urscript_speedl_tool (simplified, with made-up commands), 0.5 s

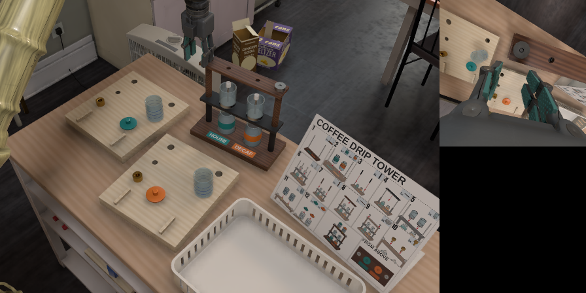R -48 886 1160, 0 100 1, 85 0 -53, 50. Base. Camera 2089, 1 75 67, 100 -2 0

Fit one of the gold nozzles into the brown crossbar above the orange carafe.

speedl(in_tool([-0.239, -0.024, 0.150, 0.00, 0.00, 0.04]), a=5)
rq_move(139)
set_base([0.000, 0.000, 0.000])
